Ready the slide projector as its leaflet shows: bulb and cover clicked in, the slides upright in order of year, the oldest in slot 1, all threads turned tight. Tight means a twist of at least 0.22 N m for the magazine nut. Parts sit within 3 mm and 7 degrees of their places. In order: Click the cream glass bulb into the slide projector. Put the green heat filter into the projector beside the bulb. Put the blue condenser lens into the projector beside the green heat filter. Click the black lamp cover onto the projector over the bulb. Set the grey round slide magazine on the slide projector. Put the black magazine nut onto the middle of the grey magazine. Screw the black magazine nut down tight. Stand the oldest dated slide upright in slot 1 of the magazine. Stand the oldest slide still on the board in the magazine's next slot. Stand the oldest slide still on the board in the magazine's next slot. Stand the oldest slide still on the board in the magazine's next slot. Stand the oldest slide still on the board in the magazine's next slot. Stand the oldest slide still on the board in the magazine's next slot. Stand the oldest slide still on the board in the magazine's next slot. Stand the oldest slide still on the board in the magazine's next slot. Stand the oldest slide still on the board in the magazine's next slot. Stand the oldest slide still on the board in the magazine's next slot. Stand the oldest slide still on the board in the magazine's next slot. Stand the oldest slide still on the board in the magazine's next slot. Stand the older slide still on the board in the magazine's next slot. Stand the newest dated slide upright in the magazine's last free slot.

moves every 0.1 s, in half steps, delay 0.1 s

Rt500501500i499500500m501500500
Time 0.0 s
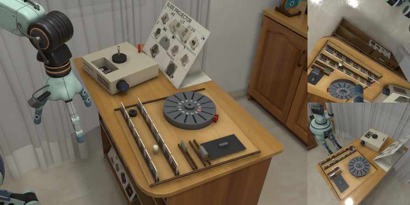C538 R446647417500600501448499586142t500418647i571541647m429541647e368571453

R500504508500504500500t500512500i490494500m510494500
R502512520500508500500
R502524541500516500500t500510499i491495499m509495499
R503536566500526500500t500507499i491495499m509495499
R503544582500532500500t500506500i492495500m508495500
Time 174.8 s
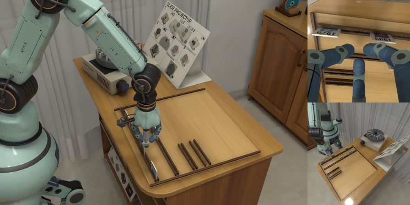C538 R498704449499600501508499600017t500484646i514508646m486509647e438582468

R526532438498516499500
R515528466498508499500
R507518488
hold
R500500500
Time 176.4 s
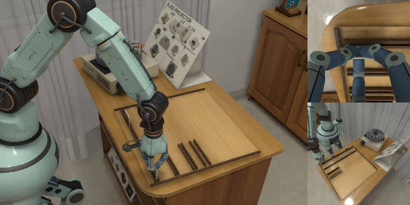C538 R502717439500600499516501599006t500488646i508504647m490506647e448589462

R499464504t500505498i495498496m507496497
R490444524502496499500t500509496i491496493m512493494
R482432547501492498500t500512495i487494490m516491491
R474444574499488498500
R467466593500486500500i488494492
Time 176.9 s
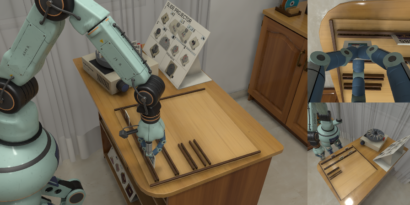C538 R498704449501600499511501599000t500492645i506502646m491505646e437581468

R463478600502484499500
R463480602501482498500
R463480602501482498500
R463480602502484499500
R463480602502484499500
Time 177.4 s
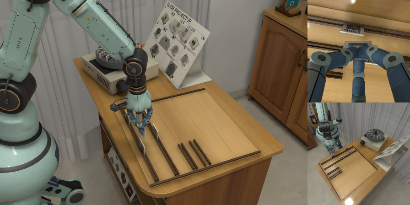C538 R488698476503600499496501600000t500492646i506502646m491505646e424574477

R463480602502484499500
R463480602504484499500
R463480602504482499500
R463480602502482499500
R464480604501484498500
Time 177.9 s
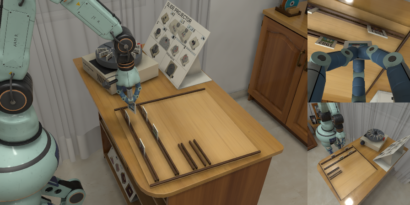C538 R478693503505600500480501598000t500492646i506502646m491505646e414572481

R464480604501484498500
R464480604502482499500
R463480602502482499500
R464480604502484499500
R464480604502484499500
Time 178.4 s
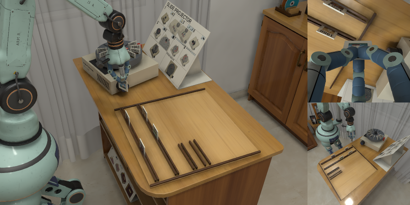C538 R468687531508600501465502594000t500492646i506502646m491505646e412571484

R464480604501484498500
R464480604501484498500
R464480604502482499500
R463482602502482499500
R463482602501484498500
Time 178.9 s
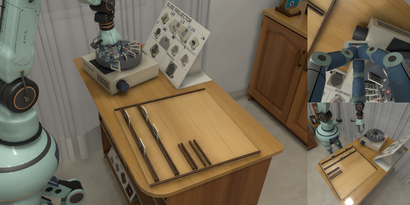C538 R458681559509600502451503587000t500492646i506502646m491505646e414574494

R463484602501484498500
R463486602501484498500
R465488602499482498500
R463488602499482498500
R462492605501484498500
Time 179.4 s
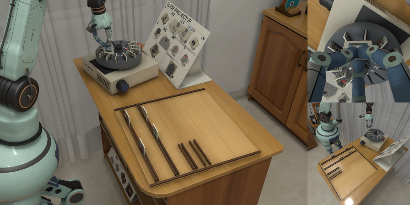C538 R448677587512599503438505578000t500492646i506502646m491505646e415580510

R463496602501484498500
R467512595501484498500
R472528581501486498500
R483538549
R492538517
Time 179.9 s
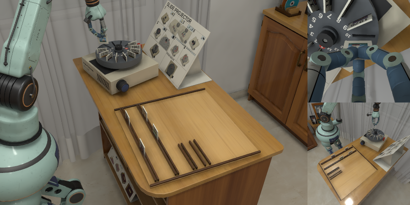C538 R440682609513599504429507570000t500492646i506502646m491505646e414590527

R500524500
hold
hold
hold
R498508499498500501500
R498516499
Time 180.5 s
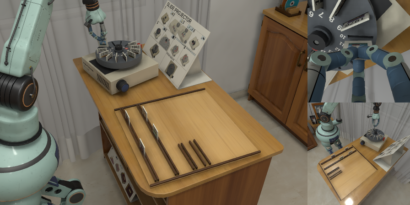C538 R440685609513599504429506570000t500492646i506502646m491505646e414591528

R494518502
R494516502499500502500
R498520499500500508500
R506524498504500513500
R512528497504500515500
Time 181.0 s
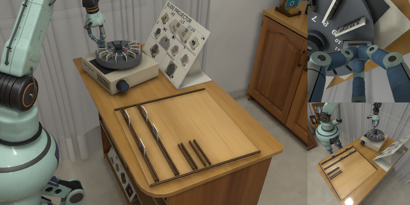C538 R439690609509600504429504570000t500492646i506502646m491505646e416593529

R512528497504500513500
R506520498502500508500
hold
hold
R500504500t500506497i491496495m511494494
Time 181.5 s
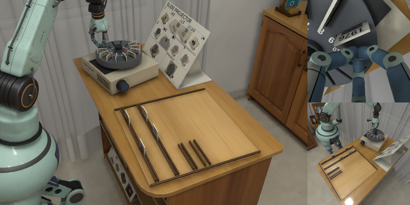C538 R440695609501600506429497570001t500492646i506502646m491505646e418594529

Rt500502499i497499498m504498498
Rt500499500i501501500m499500500
Rt500497500i503502500m497501500
R500502500t500495500i504502500m497502500
R500494500
R500480500t500498500i503502500
R501466498500502500500t500499501i503502501
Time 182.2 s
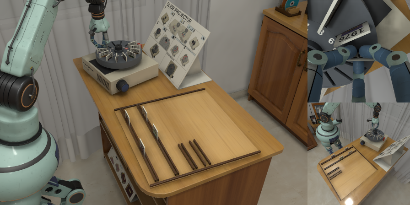C538 R440694609502600506429497570010t500487646i510505646m488507647e418594529

R508454477500506500500t500499501i502502501
R515448452499512502500t500498501i503502501m499501500
R524464426499520502500t500498500i502502500
R532490409499524502500
R534506403498526501500
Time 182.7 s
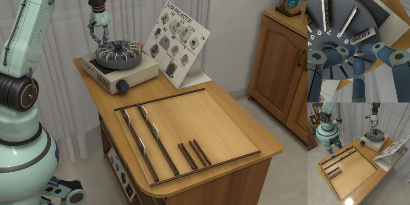C538 R445684597501600506438496578015t500485647i514507646m487508647e418585516

R534512403496528501500
R534516403497526503500
R535518404497526503500
R533520405496526501500
R532522403496526501500
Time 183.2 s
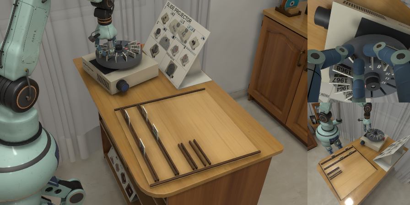C538 R454688570500600504459496591016t500484646i514508646m486508647e418578502

R533524405498526501500
R533526405498526501500
R533526405496526501500
R533526405496524499500
R533526405496526499500
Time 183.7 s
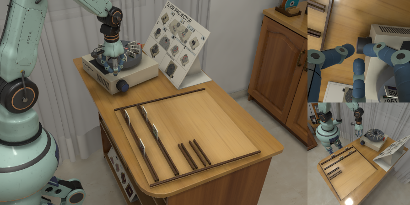C538 R463695544500600502482498598016t500484646i514508646m486508647e419575493

R531526408498526501500
R531530408498526501500
R531532408496524499500
R531536412496524499500
R529538421498522499500
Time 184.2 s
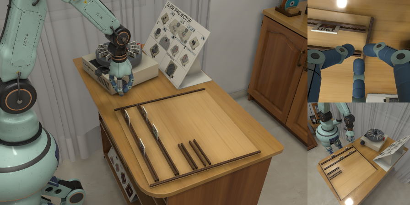C538 R472702519500600501506499600016t500484646i514508646m486508647e423575488

R521538444498514501500
R512530469498508501500
R503518489
hold
R500500500
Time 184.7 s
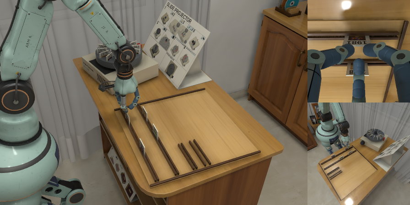C538 R475710509500600500516500599016t500484646i514508646m486508647e428578488

hold
R500502500
R499516498
R496530495t500505500i496498500m504497500
R499534496
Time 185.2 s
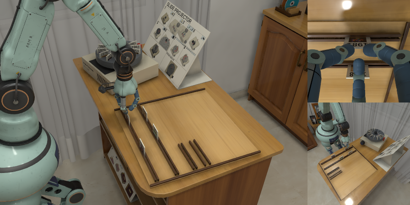C538 R475713508500600500516500599014t500485647i513508646m487508647e430579488

R499530498t500505500m505497500
R500518500t500505500i496498500m505497500
R500508500t500505500i496498500m501500499
Rt500499500i496498500m500500499
R500498500i495498500
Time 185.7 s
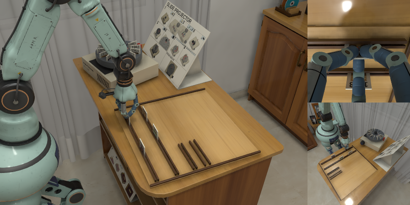C538 R475718508500600500516500599004t500491647i508505647m489506647e433581490

R500484500i495497500
R499466504500498500500t500506498i496498497m506497497
R494446523500496500500t500510496i491495493m511494494
R487432548500494500500t500513494i488493490m515492491
R480434568502492501500
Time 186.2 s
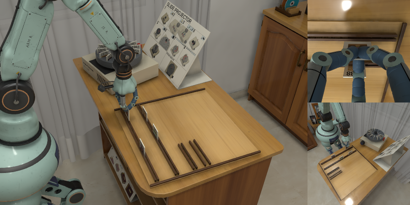C538 R474707513500600500513500599001t500493646i506503646m490505646e425576488

R476444582502490501500i488493492
R474452591504488501500
R475458593505488503500
R474460595505488503500
R474462597505486503500
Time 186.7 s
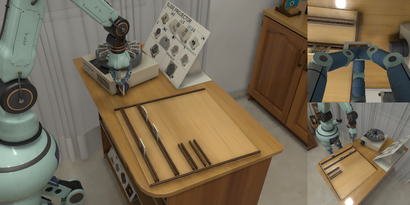C538 R467693537499600502503498600000t500493646i506503646m491506646e418574490

R474462595504486501500
R474460595504488501500
R474462595507488502500
R474464597507488502500
R472468598504488501500
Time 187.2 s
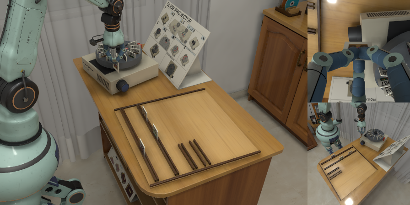C538 R460683563498600506491494599000t500493646i506503646m491506646e418576497

R472474598504488501500
R473478600506486500500
R473482600506486500500
R471488602506486500500
R471492600506488500500
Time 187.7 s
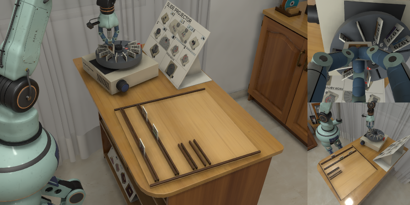C538 R452677590497600509479490597000t500493646i506503646m491506646e419582511

R471496600506488500500
R473500600506486500500
R475516593506488500500
R479530579504490501500
R487538548504494499500
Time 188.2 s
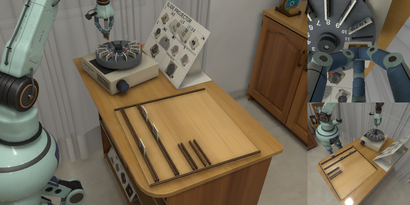C538 R444680615495599512468487594000t500493646i506503646m491506646e420594528

R496536516
R500522500
hold
hold
hold
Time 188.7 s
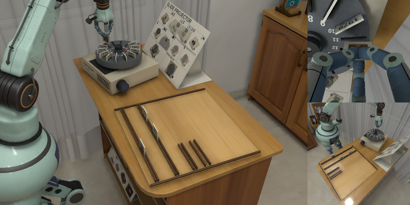C538 R444685617496599514467486593000t500493646i506503646m491506646e420596530

R505508496497498505500
R509516495494496508500
R511518495493496506500
R509514495496500501500
R501518498494500493500
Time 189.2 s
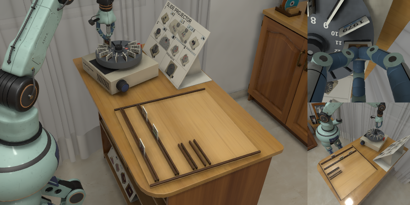C538 R446688616492599510466488593000t500493646i506503646m491506646e422599532

R495524504490500488500
R490530509490500486500
R490530509490500488500
R493520504
hold
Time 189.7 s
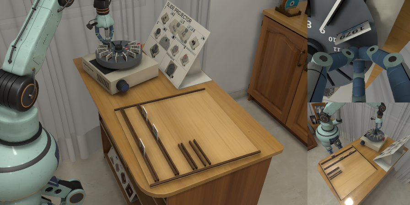C538 R444695617501600502465499594000t500493646i506503646m491505646e420603537

R500502500
hold
Rt500509495
R500504500t500505497i493496495m509494495
Rt500498499i501501499m502499498
Rt500492501i507504501m497502501
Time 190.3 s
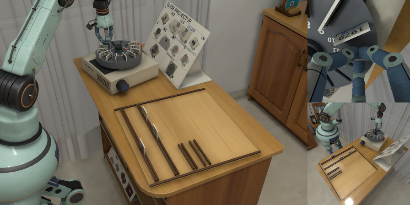C538 R444695617501600502465499594001t500492646i506503645m490506646e420603537

Rt500492501i507505501m496502500
R500500500t500493501i507505502m496502501
R500492500t500498500i503502501m498501500
R500480500
R503466495
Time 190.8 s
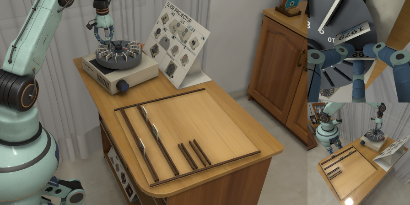C538 R444693617501600502465499594016t500484646i514508647m487508646e420602537

R512454476500502500500
R521448452500506500500t500499500
R533464426500510500500
R541486411498510501500
R543500406498510501500
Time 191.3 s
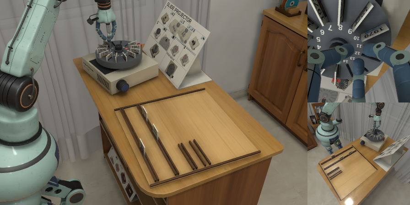C538 R451684602501600502471498596016t500483646i514508647m487508646e421591525

R543508406498510501500
R543510404498512501500
R542512407498512501500
R543512406498510501500
R543514406498510501500
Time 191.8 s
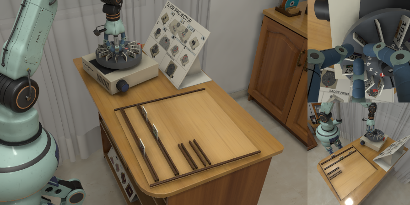C538 R463687577501600502480499598016t500483646i514508647m487508646e423583510

R543516406498510501500
R542516407498512501500
R542518407498512501500
R542520407498510499500
R543520406498510499500
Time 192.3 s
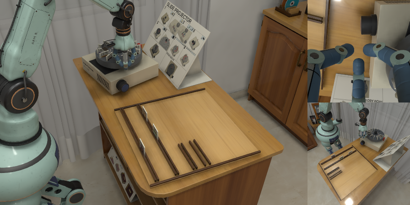C538 R474691551500600501491499600016t500483646i514508647m487508646e425579499

R543518406500510500500
R542520407498510501500
R542520407498512499500
R544520408498512499500
R543520406498510501500
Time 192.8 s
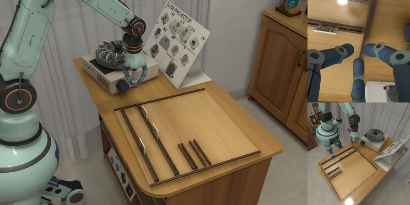C538 R486697526500600501501499600016t500483646i514508647m487508646e428579491

R543520406498510501500
R542520407498512499500
R542522407498512499500
R542524407498510501500
R541530413498510501500
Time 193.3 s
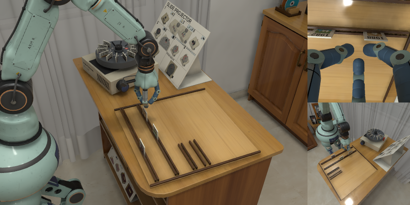C538 R498703501500600501511499599016t500483646i514508647m487508646e435581485

R537534420498508499500
R526534445498506499500
R512528471
R505516488499502498500
hold
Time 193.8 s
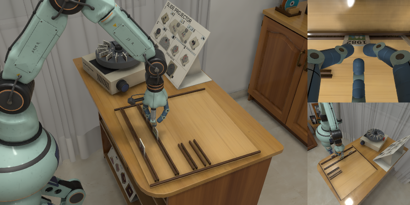C538 R504710488500600500516500599016t500483646i514508647m487508646e443585482

hold
hold
R498516501
R495532497498498501500t500505500i495497500m504498500
R497534497
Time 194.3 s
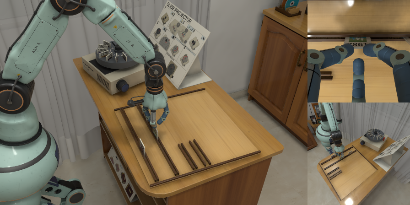C538 R503713488500600499515501599014t500484646i513508647m487507646e444586482

R500528500t500505500i495497499m504498500
R500518500t500505500i495497499m504498500
R500508500t500505500i495497500m500500501
Rt500505500i500501500m500500499
R500498500t500505500i501501500m500500499
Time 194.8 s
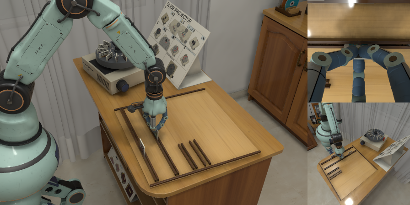C538 R503717488500600499515501599004t500492647i507504647m489506647e447588482

R500484500t500504497i494497496m508495496
R497464505t500506495i488493493m513492493
R489444528502500499500t500509494i485491491m516490491
R478434554
R470442575502500501500i487494492m514492492
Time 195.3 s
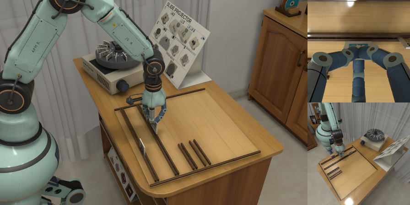C538 R501707493501600500515500599000t500493646i506503646m491505646e439583483

R466452589504498501500
R465462596
R464466598
R462468599504500501500
R462470599506498500500
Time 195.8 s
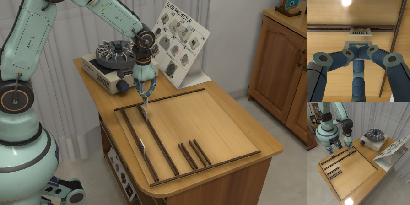C538 R491696519501600502514498599000t500493646i506503646m491505646e429578489

R464470598
R464470598504500501500
R463470600504500501500
R462470599504498501500
R462470599506498500500
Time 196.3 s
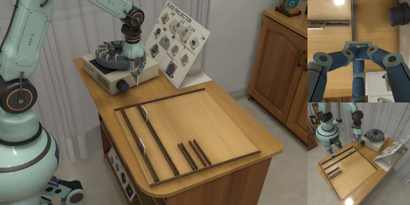C538 R481688546501600505513495599000t500493646i506503646m491505646e424578495

R462470599
R463470600504500501500
R463474600504500501500
R463478600504498501500
R461480601504498499500
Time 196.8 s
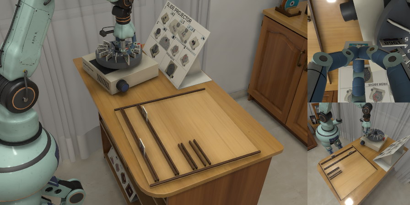C538 R470680573501600508512492599000t500493646i506503646m491505646e423581504

R461484603506498498500
R461488603m514491492
R461492601504500501500
R461494601504500501500
R461496601506498500500
